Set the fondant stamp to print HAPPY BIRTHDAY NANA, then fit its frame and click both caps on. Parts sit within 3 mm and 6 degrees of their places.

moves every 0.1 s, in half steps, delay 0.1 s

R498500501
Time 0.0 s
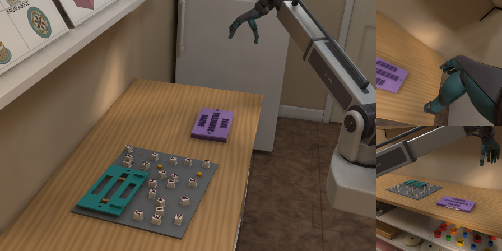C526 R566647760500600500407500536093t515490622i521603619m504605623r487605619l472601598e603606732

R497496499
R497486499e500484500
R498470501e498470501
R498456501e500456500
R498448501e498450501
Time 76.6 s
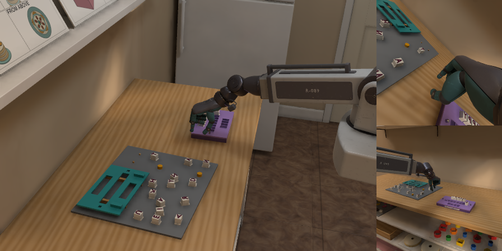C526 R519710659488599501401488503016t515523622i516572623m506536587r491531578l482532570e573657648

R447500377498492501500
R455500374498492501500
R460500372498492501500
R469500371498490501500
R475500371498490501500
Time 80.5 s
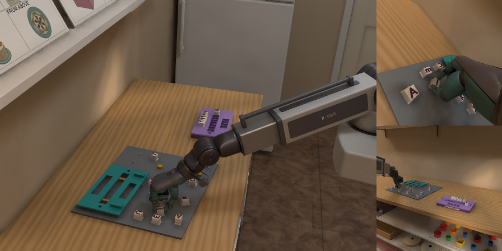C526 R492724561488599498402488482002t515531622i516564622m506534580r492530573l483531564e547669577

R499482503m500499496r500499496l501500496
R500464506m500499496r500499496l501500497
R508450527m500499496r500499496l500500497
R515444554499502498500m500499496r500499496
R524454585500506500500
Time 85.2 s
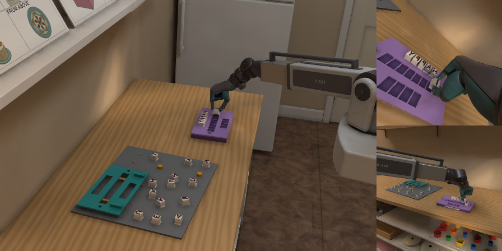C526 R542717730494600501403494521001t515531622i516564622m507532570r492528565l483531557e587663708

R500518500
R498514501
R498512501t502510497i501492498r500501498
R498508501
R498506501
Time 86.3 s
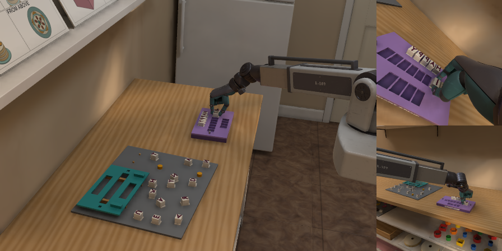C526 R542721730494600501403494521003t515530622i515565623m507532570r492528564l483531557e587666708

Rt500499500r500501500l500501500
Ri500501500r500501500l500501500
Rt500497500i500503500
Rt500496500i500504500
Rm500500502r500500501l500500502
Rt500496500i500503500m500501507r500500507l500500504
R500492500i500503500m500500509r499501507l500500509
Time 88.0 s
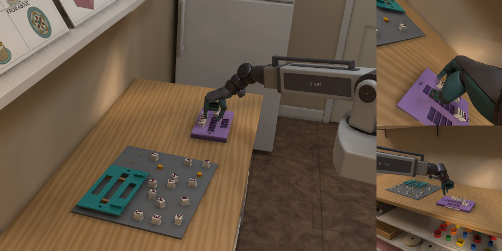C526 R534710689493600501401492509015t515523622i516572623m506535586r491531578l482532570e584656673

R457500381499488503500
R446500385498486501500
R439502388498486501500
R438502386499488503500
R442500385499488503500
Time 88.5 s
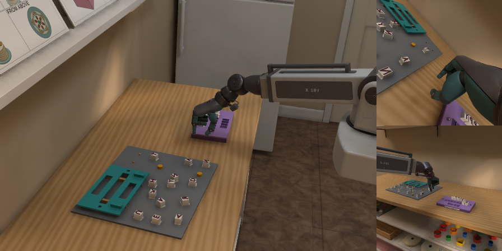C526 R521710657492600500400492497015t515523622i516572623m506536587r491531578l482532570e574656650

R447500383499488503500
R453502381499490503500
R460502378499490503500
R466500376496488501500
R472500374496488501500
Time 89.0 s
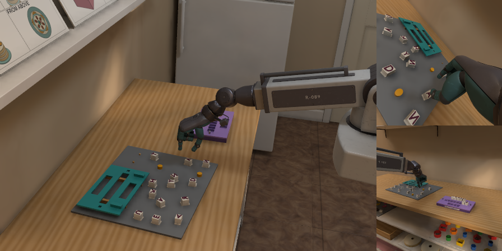C526 R510710625490600499401490487015t515523622i516572623m506536587r491531578l482532570e565656627

R478500374499488503500
R484502374499490503500
R493504375498490501500
R499508384496490501500
R505514396496490501500
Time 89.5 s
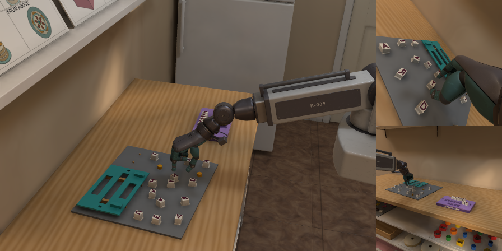C526 R507711592489599498403489478015t515523622i516572623m506536587r491531578l482532570e563657603

R510522416498492501500
R512528438498494501500
R512530462498496501500
R510528481498496501500
R508522493
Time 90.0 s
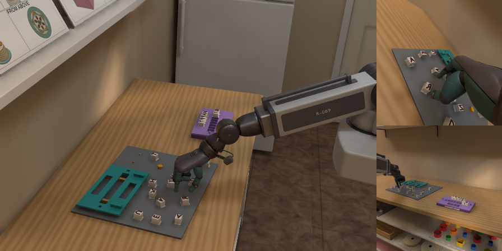C526 R510717576489599497404488473015t515523622i516572623m506536587r491531578l482532570e565663593

R504512501
hold
R499500503
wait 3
R499498503
hold
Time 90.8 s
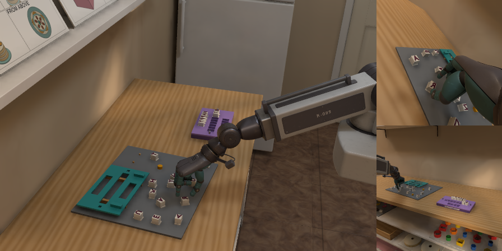C526 R511719576489599497404488473015t515523622i516572623m506536587r491531578l482532570e565664592

R499498504
hold
hold
R500508500t500502500i500499500
R500516500t500506500i500495500
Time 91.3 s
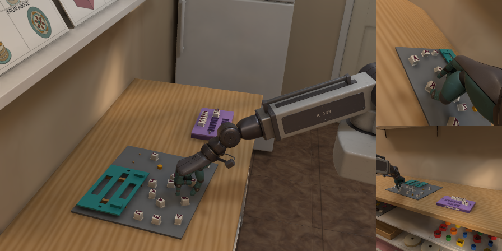C526 R511719576489599497404488473015t515524622i516571623m506536587r491531578l482532570e566664593

R501518502
R501520502t500505500i500495500
R499516503t500505500i500495500
R499512503t500505500i500495499
Rt500501500i500499500
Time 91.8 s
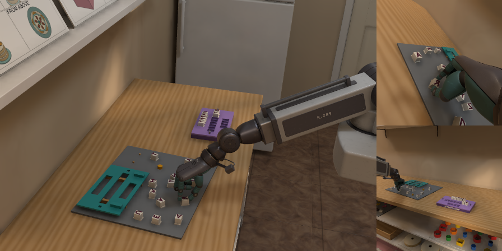C526 R511724576489599497404488473005t515531623i515565623m506536587r491531578l482532570e565668592

Rt501505498i501494499m500500499r500500498l501500499
R499502503t501509496i502490498m500498496r500499496l501499496
Rm500498496l502499496
Ri501491498m500498496r500499496l502499496
Rm501498496r500499496l502500496
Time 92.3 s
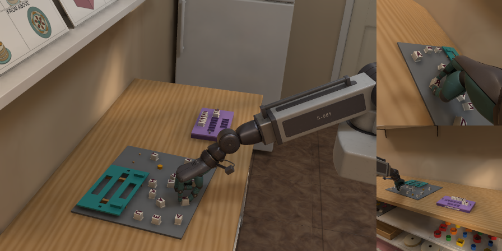C526 R511724576489599497404488473003t515531621i516564622m506534583r492530575l483531566e565668592

R499498503m501499496r500499496l501499496
R494482502m500499496r500499496l501499496
R489462506m500499496r500499496l500499496
R482446528500502500500m500499496r500499496
R475444556500506500500m500499496r500499496
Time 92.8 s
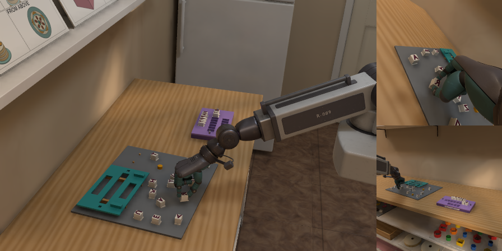C526 R509717578489599497404488473002t515531621i516563622m507532577r492529569l484530559e564663594

R477454589500508500500m500499496r500499496l500501498
R484470614500510500500
R494484630500510500500m500500497r500500497
R501492633500510500500
R511498636500512500500
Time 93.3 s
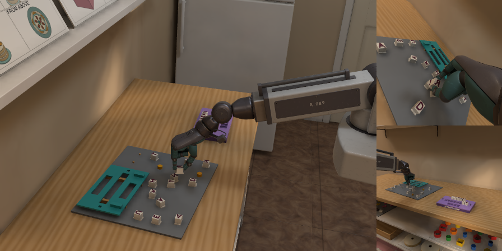C526 R506710607488599497402488481001t515531621i516564622m507532572r492528566l483531557e562657615

R517500636502512499500m500501498r500501498
R527502633502512499500
R532502631502512499500
R538502631502512499500
R544500629502510499500
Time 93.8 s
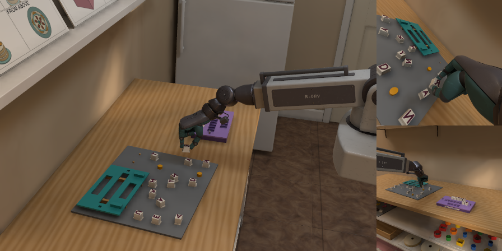C526 R513709642488599498401488492002t515531621i516564622m507533570r492529565l483531557e569657640

R552502626502512499500
R559502623502512499500
R564502619502512499500
R566502619502514499500
R559502621501514497500
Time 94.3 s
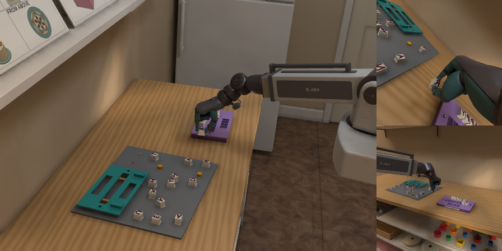C526 R528709674487599500401487502002t515531621i516564622m507533570r492529565l483531557e582657663

R545502626501512497500
R534502630499512498500
R527502628502512499500
R522502622502512499500
R520504610501510497500
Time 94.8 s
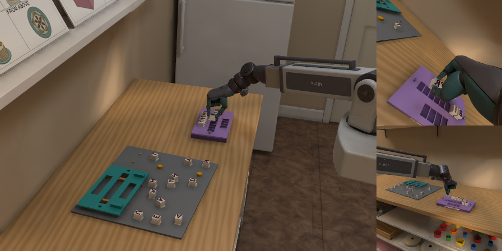C526 R538710707488599501402488513002t515531621i516564622m507533570r492529565l483531557e588657688

R518508591501510497500
R515514571502508499500
R509520548
R504520528500502500500
R501514515
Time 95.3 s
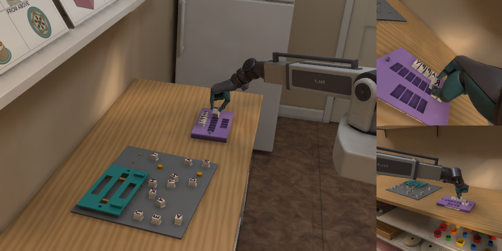C526 R541713724488599502402488518002t515531621i516564622m507533570r492529565l483531557e589661702

hold
R498500501502500499500
R499500498
hold
R496506499499502492500
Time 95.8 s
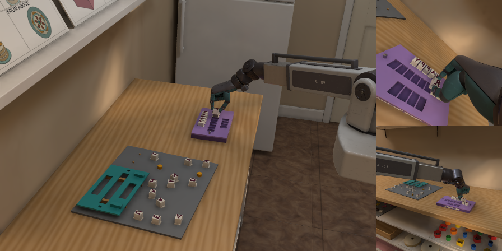C526 R542714725488599502402488518002t515531621i516564622m507533570r492529565l483531557e589661703

R494510500496504484500
R494516502498504488500
R498520501
R499520498499500498500
R497518499
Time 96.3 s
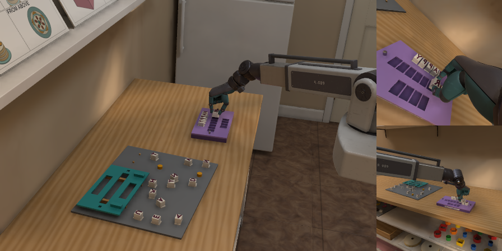C526 R541718725496600501402496520002t515531621i516564622m507533570r492529565l483531557e586663703

R498514501
R498512501
R498508501
R498506501
hold
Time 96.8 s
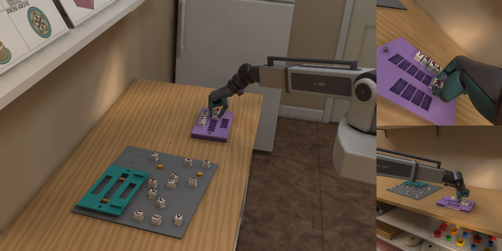C526 R541721725496600501402496520002t515531621i516564622m507533570r492529565l483531557e585665703

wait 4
R499502498
hold
hold
hold
R498500501t501504499i501496499
Rt500499500i501500500r500500501
Ri500501500r500500501
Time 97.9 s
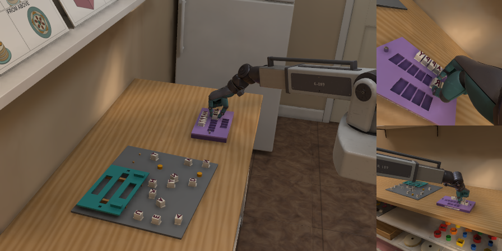C526 R541721724496600501402496520002t515531621i516564622m507533570r492529565l483531557e586665703

Rr500500499
Rt500499500i499501500r500500499
Ri500501500
Rt500496500i500504500
hold
R500498500t500495500m500500503r500500503l500499504
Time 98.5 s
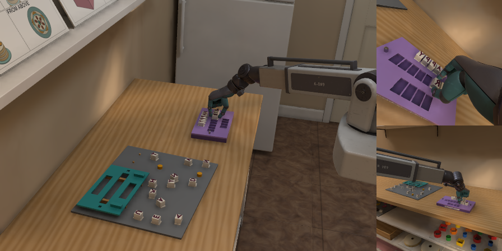C526 R541721724496600501402496520009t515527622i516568622m507533570r492529565l483531557e585665703

R500486500i499502500m500501510r500499505l499500508
R498472501i499502500m500501507r499502509l499500506
R487462488498502501500m499502510l500501504
R475458466i500501500m499502507r499502505l500502507
R459464445501504502500m499502507r500501504
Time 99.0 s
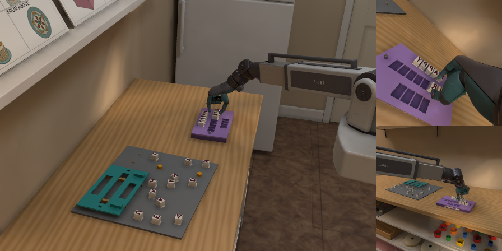C526 R539713721496600500402496521014t515524621i515571622m506534582r491530575l482531566e584659700

R446478426501508504500m500501503l500501505
R437490414501508502500m500501503
R433496409501508502500
R431498410501508504500i500501500
R434500411501508504500
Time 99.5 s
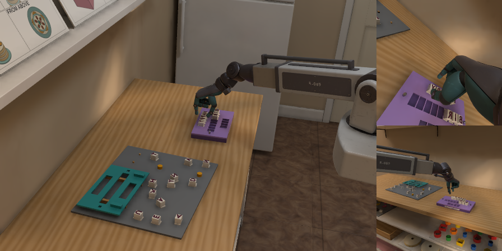C526 R525710701494600502404494528015t515524621i515571622m506536587r492531578l482532570e575656683

R433500409499508503500
R433502409499508503500
R433502409501508504500
R433500409501508504500
R433500409499508503500
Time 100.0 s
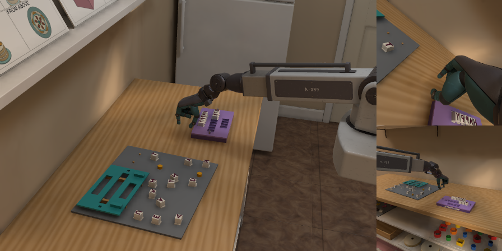C526 R505710675492600504407491535015t515523621i515572623m506536587r492531578l482532570e558657656

R434500411499508503500
R434502411501508504500
R435506415501508504500
R440512422499508503500
R448518432499508503500
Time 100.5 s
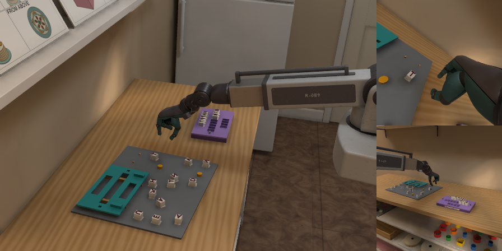C526 R488711651490599505410489542015t515523621i515572623m506536587r492531578l482532570e544659635

R460524448
R472528463501502502500
R484526480
R492524490
R497514499
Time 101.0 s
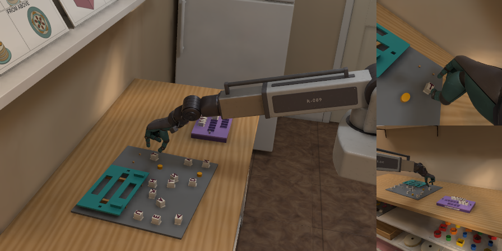C526 R482718642489599506411488545015t515523621i515572623m506536587r492531578l482532570e537665626

hold
R501500502498502501500
hold
R501500502500500500500
Ri500502500
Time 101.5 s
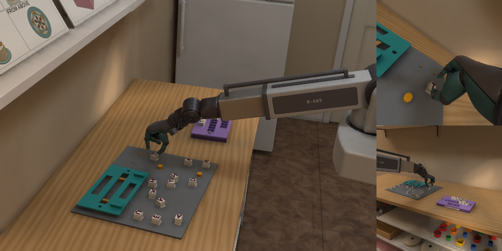C526 R482719642489599506412488545015t515523621i515572623m506536587r492531578l482532570e537665626

R503506501t500504500i500499500
R504514501
R504520501
R503522501t500503500i500498500
R500518500t500503500
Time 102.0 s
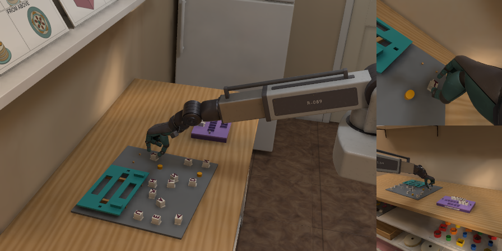C526 R483722642489599506412488545011t515528621i515571623m506536587r492531578l482532570e538669626

R498512501
R499508503t500503500
hold
Rt500503500
Rt500503500i500504500
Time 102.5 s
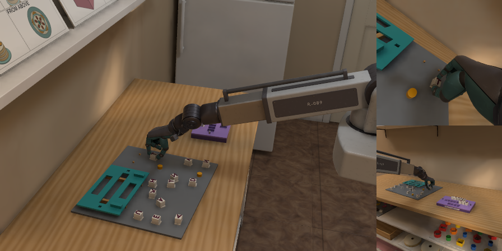C526 R482724642489599506412488545006t515532621i516570623m506536587r492531578l482532570e538670626

hold
Rt500503500
Ri500503500
Rt500503500i500503500
Ri499502500
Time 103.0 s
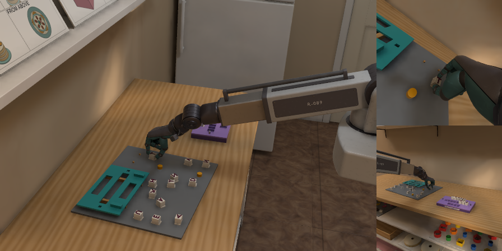C526 R482724642489599506412488545005t515536621i516575623m506536587r492531578l482532570e538670626

R501498502
Rt500502500
R501500502
hold
Rt499502500
hold
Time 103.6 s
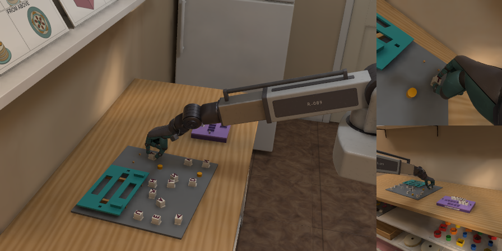C526 R483724642489599506412488545003t516538622i515576623m506536587r492531578l482532570e538670626

hold
Rt500502500
hold
Rt500503500
hold
Rt500503500
Rt500504500
hold
Rt500503498i500496500m500500499
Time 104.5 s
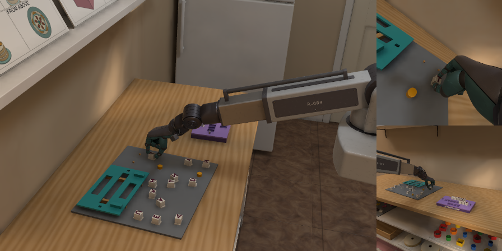C526 R483724642489599506412488545002t515540623i515577623m506537588r492531578l482532570e538670626

Rt501508496i501491500m500498496r500499497l501500498
Rt501510495i501490499r500499496l501499496
Rm500498496r500499496l502499496
Ri501493499m500498496r500499496l502499496
R499496503m500498496r500499496l501499496
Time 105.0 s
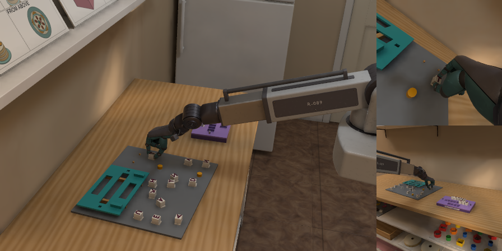C526 R483724642489599506412488545000t516541622i515574623m506536585r492530575l483531566e538670626

R499484503t500509497m500498496r500499496l501499496
R502468506t500508497m501498496r500499496l501499496
R511454513500498500500m501498496r500499496
R523452528500496500500m500499496r500499496l500500498
R537458550500494500500m500499496r500499496
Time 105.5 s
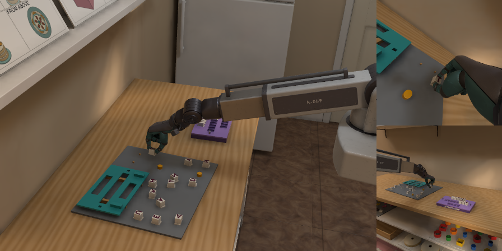C526 R484717643489599506411488544000t516541622i516574623m507534581r492528569l484529560e541663629

R550470567500494500500
R560480578500492500500m500499496r500500497l500501499
R563488581500492500500
R565494585500492500500m500499496r500500497l500501499
R567498586499492498500t501508497m500499496
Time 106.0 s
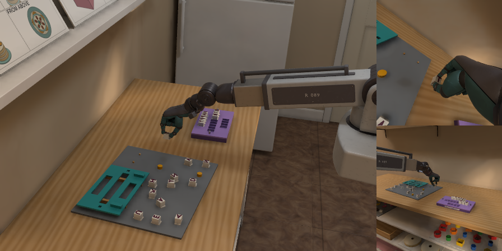C526 R499710662488599505408487538000t515541622i516574623m506534577r492528566l483530557e556658646

R567500586499492498500
R567500586502490499500m500499496r500501498
R567500586502490499500m500499496
R567500586502492499500
R565500587500492500500
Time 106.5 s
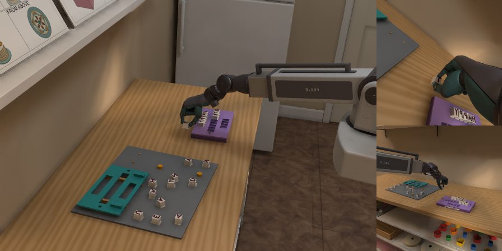C526 R517710685488599504406487530000t516541622i516574623m507532571r492528564l483531557e572658667

R565502587499492498500
R565502587501490497500
R564502583502492499500
R559504575500492500500
R551506565499494498500
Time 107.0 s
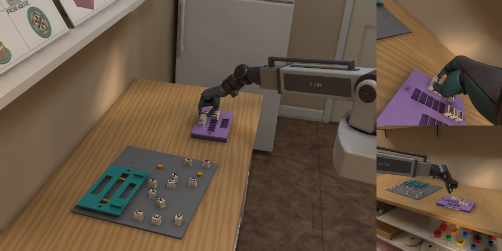C526 R534710707487599503404487523000t516541622i516574623m507532571r492528564l483531557e586658687

R540510553501494497500
R529514540
R518518527500498500500
R510516516
R504510505
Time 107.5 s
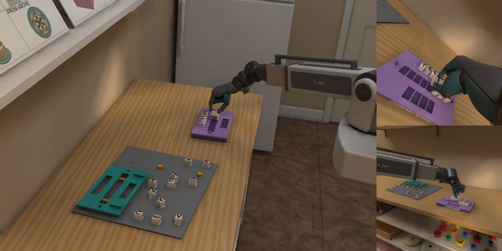C526 R543713718487599502403487519000t516541622i516574623m507532571r492528564l483531557e591661697

R500504500
hold
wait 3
R497500499
hold
hold
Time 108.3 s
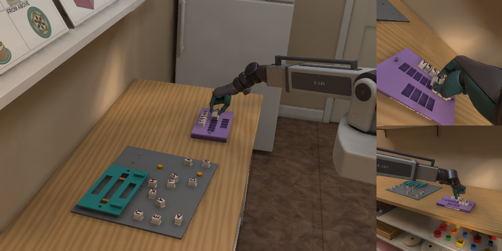C526 R543714718488599502403487519000t516541622i516574623m507532571r492528564l483531557e591662696

R496506501500502500500
R496512501500506500500
R496518501
R498520501
R498520501
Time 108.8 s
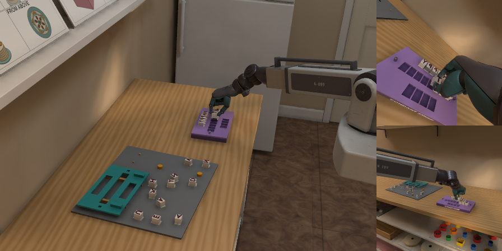C526 R542717718488599503403487521000t516541622i516574623m507532571r492528564l483531557e591664696

R500518500
R500514500
R498510501
R498508501
R498506501
